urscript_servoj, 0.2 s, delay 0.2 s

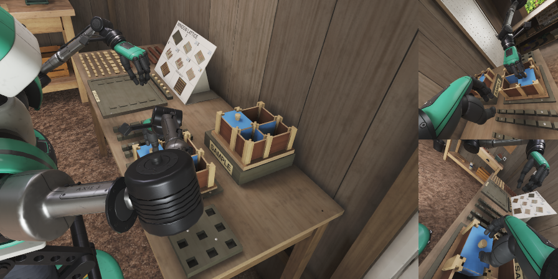R joints -59 142 65 117 116 -33 -23, 402 35 128, 2 9 -100, 7 99 9, 38, tips 15 20 125, 23 73 126, 6 73 126, -10 41 65, -22 39 59. L joints 25 64 11 117 109 -77 -30, 442 252 249, 17 -29 -94, -45 82 -34, 18, tips 15 -30 124, 24 -63 125, 7 -63 125, -10 -40 66, -22 -39 60. Torso joints 222. Base. Camera 190 -638 703, 42 67 -61, 87 -48 6
servoj([-1.0257, 2.4707, 1.1427, 2.0413, 2.0273, -0.5697, -0.3945]) # right
rq_move(153) # right
set_thumb([0.015, 0.020, 0.125]) # right
set_index([0.023, 0.073, 0.126]) # right
set_middle([0.006, 0.073, 0.126]) # right
set_ring([-0.010, 0.041, 0.065]) # right
set_little([-0.022, 0.039, 0.059]) # right
servoj([0.4366, 1.1255, 0.1948, 2.0417, 1.8966, -1.3377, -0.5297]) # left
rq_move(207) # left
set_thumb([0.015, -0.030, 0.124]) # left
set_index([0.024, -0.063, 0.125]) # left
set_middle([0.007, -0.063, 0.125]) # left
set_ring([-0.010, -0.040, 0.066]) # left
set_little([-0.022, -0.039, 0.060]) # left
set_torso([0.222])
set_base([0.000, 0.000, 0.0000])

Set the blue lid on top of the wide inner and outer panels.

servoj([-0.9385, 2.4484, 1.2463, 2.0187, 2.1483, -0.7049, -0.3972]) # right
set_index([0.024, 0.073, 0.126]) # right
set_ring([-0.010, 0.040, 0.066]) # right
set_little([-0.021, 0.039, 0.059]) # right
rq_move(208) # left
set_thumb([0.015, -0.031, 0.124]) # left
set_index([0.024, -0.063, 0.126]) # left
set_little([-0.021, -0.039, 0.060]) # left
set_base([0.000, 0.000, -0.0001])
